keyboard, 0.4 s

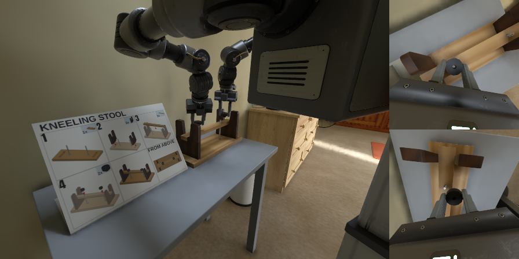R 160 217 910, -1 100 4, 92 3 -40, 36. L 13 228 787, -5 90 43, 99 -1 14, 37. Base. Camera 393, 0 32 95, 100 0 0

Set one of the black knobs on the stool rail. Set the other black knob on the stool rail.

R> a14 f9 w15 k2 q8 l1 x36 L> x36
